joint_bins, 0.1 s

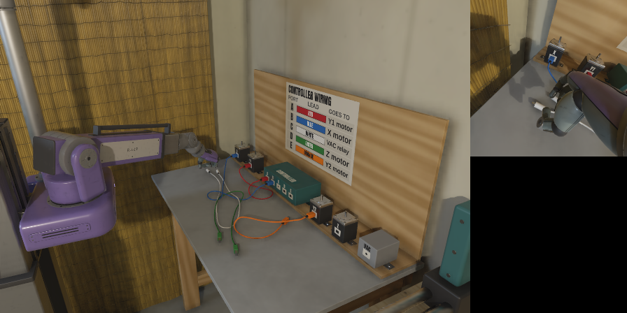R joints -41 75 75 -13 -35 50, 557 447 31, -3 34 -94, 100 10 0, 9, tips 18 28 104, 18 67 105, 6 37 87, -9 31 78, -19 32 71. Torso joints 709. Base. Camera 222 -1018 716, 28 88 -39, 95 -32 -4

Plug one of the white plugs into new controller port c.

127 127 130 125 129 133 24 128 128 128 128 128 128 128 128 128 128 128 128 128 128 128 128 128 128 128
